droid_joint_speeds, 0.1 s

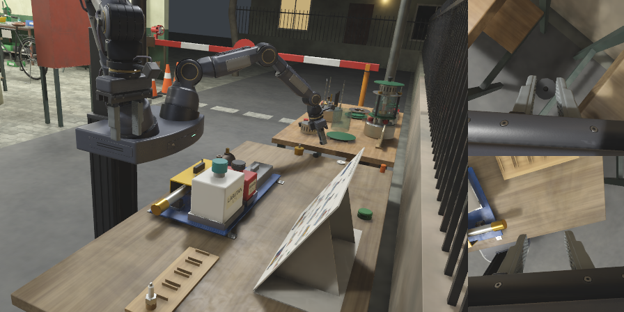R joints 38 11 -3 82 -15 73 -28, 351 -539 337, 0 0 -100, -17 -99 0, 48. L joints 34 62 -18 52 7 30 -13, 575 627 52, 34 22 -91, 55 -83 0, 25. Torso joints 580. Base. Camera 877 -1171 592, -37 86 -35, 91 41 7

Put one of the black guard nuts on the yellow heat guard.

[0.01, -0.01, 0.00, 0.01, 0.00, -0.01, -0.01, 0.57, 0.10, -0.45, 0.36, 0.31, -0.11, 0.14, -0.70, 0.84, 0.002, 0.000, 0.000, 0.00]
